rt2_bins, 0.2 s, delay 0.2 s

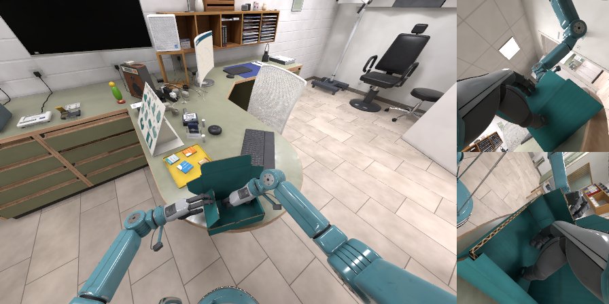R 456 -28 768, 26 11 -96, -29 96 3, 55, tips 14 11 124, 21 79 125, 4 84 125. L 412 93 833, 40 -76 -52, -9 53 -84, 61, tips 15 -9 124, 21 -88 125, 4 -84 125. Base. Camera 144 1 1377, 72 1 -70, 1 -100 0

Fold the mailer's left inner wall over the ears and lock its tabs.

0 128 128 128 128 128 128 99 128 128 128 128 128 128 128 128 128 133 126 124 162 112 128 100 128 127 128 128 129 128 128 128 128 128 128 128
